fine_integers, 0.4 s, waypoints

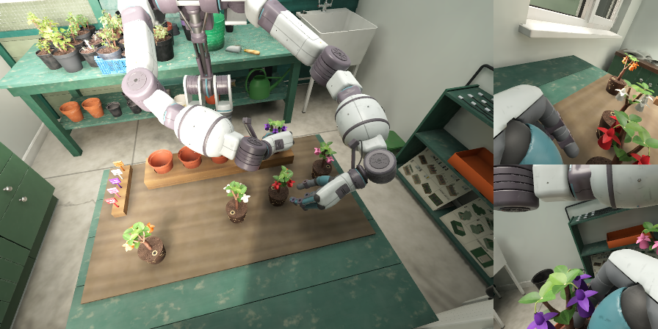R 487 350 120, -77 -7 -64, -12 99 3, 8, tips 22 38 153, 23 78 155, 9 55 91. L 733 411 102, -38 -66 -64, -87 49 1, 22, tips 21 -28 153, 22 -87 155, 9 -54 93. Base. Camera 1141 252 733, -64 -2 -76, -1 100 -1
48668,35006,11994,1512,-22556,234,828,2203,3800,15258,2338,7798,15461,879,5539,9092,73303,41118,10221,11751,-20101,5357,2198,2129,-2843,15321,2243,-8714,15483,884,-5449,9284,0,0,0

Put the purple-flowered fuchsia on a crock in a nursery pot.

48677,34866,12123,-403,-22617,-519,1073,2203,3605,15258,2339,7993,15460,879,5468,9228,73302,41121,10222,11751,-20101,5359,2207,2132,-2849,15324,2225,-8693,15487,878,-5491,9256,-2,-2,0
